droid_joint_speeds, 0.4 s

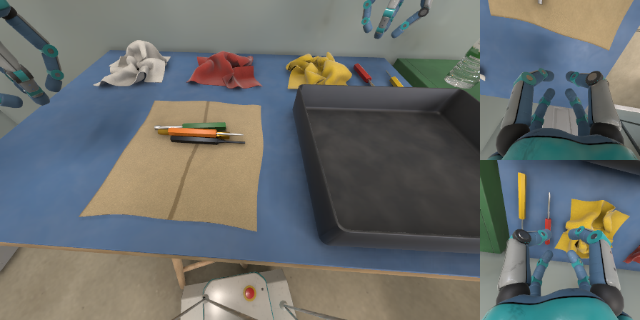R joints 74 57 -77 65 94 -80 -22, 564 -384 121, -2 2 -100, 72 69 0, 38, tips 0 -26 123, 26 0 123, 0 26 123, -26 0 123. L joints 74 60 -77 115 -95 80 -65, 408 226 123, 0 0 -100, -70 -72 0, 29, tips 0 21 123, 21 0 123, 0 -21 123, -21 0 123. Torso joints 467. Base. Head -9 52. Camera 151 -11 253, 61 -9 -79, -15 -99 0

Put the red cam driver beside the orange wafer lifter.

[-0.12, -0.13, 0.02, -0.42, -0.01, 0.11, -0.07, 0.69, 0.000, 0.000, 0.000, 0.000, 0.000, 0.000, 0.000, 0.000, 0.000, 0.000, 0.000, 0.000, 0.00, 0.00, 0.00, 0.00, 0.00, 0.00, 0.00, 0.77, 0.000, 0.000, 0.000, 0.000, 0.000, 0.000, 0.000, 0.000, 0.000, 0.000, 0.000, 0.000, 0.000, 0.000, 0.000, 0.000, 0.00, 0.00]
